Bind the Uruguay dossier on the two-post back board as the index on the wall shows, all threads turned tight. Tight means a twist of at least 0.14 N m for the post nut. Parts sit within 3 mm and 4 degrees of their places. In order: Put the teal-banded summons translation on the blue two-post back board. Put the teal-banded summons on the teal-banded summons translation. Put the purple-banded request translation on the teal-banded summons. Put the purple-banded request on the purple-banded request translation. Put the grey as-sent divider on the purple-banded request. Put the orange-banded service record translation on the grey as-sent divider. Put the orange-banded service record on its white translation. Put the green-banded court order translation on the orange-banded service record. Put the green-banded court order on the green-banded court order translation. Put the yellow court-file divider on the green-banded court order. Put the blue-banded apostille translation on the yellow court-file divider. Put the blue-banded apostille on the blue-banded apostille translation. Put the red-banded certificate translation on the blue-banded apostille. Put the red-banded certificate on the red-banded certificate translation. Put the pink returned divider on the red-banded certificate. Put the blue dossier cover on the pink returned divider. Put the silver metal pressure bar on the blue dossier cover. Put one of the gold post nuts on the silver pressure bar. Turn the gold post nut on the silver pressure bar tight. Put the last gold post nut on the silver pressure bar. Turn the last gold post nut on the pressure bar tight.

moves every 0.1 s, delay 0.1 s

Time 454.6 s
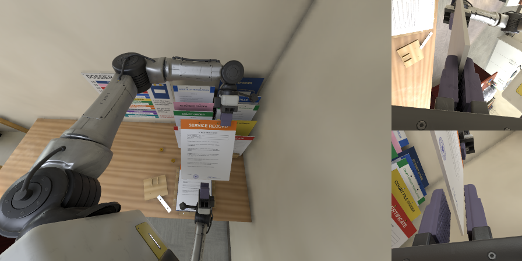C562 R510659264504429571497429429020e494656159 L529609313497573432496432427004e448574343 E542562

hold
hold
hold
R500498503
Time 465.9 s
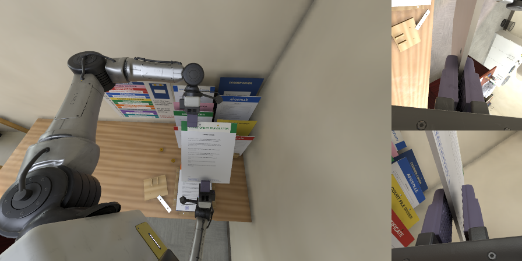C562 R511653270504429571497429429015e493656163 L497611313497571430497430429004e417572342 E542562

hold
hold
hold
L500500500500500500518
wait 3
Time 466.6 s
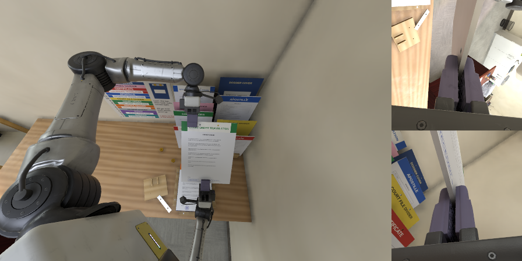C562 R511653270503429571497429430004e493656163 L497611313497571429497429430004e417573342 E542562

hold
hold
hold
hold
R500500499 L500498502
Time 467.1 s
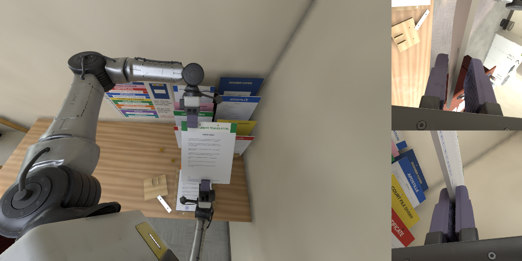C562 R511653270503430571497429430004e493656163 L497611313497571429497429430022e417573342 E542562

R499502498 L500495505
R498509494499500500500 L501494510502500500500
R497518488495500500500 L503495517504500500500
R495528481491500500500 L507501522508500500503
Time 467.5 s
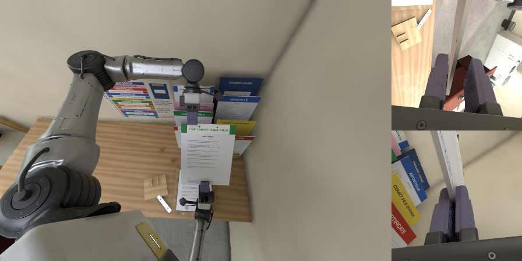C562 R510656268503431572497428431004e493656162 L497609316497572431497431428022e417572342 E542562

R492538477487500501500 L510510527512500499500
R490545474484500501500 L512516529515500499500
R488547473483500501500 L513519530517500500500
R489547473482500500500 L514520530518500499500e514497502
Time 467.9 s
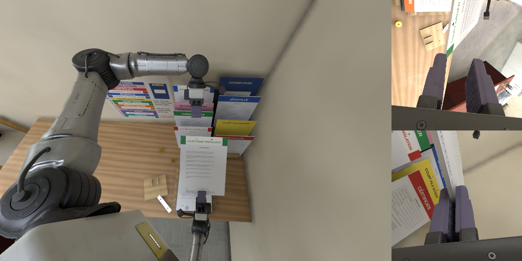C562 R506673258504448586498414448004e491654152 L501614328497583445496445417025e421571343 E542562

R489548473482500501500e498493480 L515521531519500499500e514496502
R489548472483500501500 L514521532519500499500e515497502
R489548472483500501500 L514521531518500499500
R489546472483500501500 L513520530517500499500
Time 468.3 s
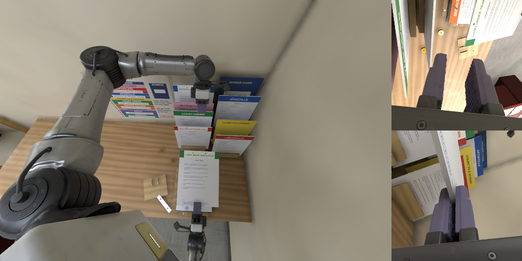C562 R502694246505474596499403474004e490651143 L507622342498595469496469405025e427570344 E542562

R489545474483500500500 L512521528517500499500
R491538478486500500500 L510523522514500499500
R494526484491500501500 L507524514509500500500
R497515491495500501500 L504522507505500500500
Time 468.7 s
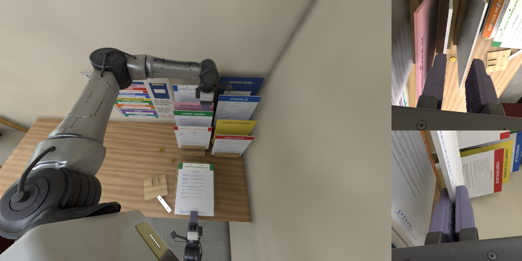C562 R498710236505495600499400495004e489649139 L512630352499599488495488401025e432571344 E542562

L502516502
L500510500
L500504500
hold
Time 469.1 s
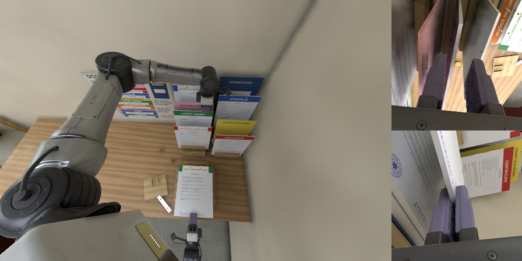C562 R497714234505501600500400501004e488649139 L513637353499600493495493400025e434574344 E542562

hold
R500500503 L500503500
R500500506 L500506500
R500500510 L500511499
R500501512 L500516499
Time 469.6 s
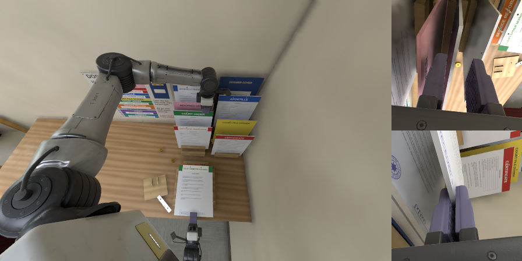C562 R497715235505501600500400500004e488649140 L513638353500600493495493400025e434575344 E542562

R501502511 L500517499
R501504508 L500514499500500500475e501504499
R500506504 L500510499e500501499
R500507502 L500505500e502500500
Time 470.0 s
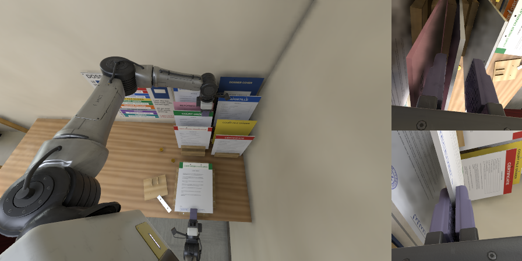C562 R497715239505500600500400500004e489651144 L513645353499600493495493400025e435578344 E542562

R500509501
R500509500 L500500500
R500507500
R500504500
